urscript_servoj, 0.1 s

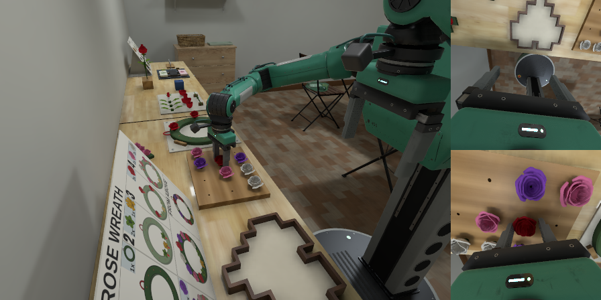R joints 61 48 -71 104 70 -92 33, 563 -248 40, 0 0 -100, 34 -94 0, 54. L joints 106 52 -80 128 -67 101 -100, 409 199 326, 0 0 -100, 0 -100 0, 110. Torso joints 577. Camera 715 477 520, -19 -84 -51, -98 22 1
servoj([1.0678, 0.8297, -1.2390, 1.8207, 1.2281, -1.5996, 0.5812]) # right
rq_move(131) # right
servoj([1.8560, 0.9004, -1.3901, 2.2349, -1.1770, 1.7715, -1.7507]) # left
rq_move(0) # left
set_torso([0.577])

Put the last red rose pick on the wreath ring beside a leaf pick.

rq_move(175) # right
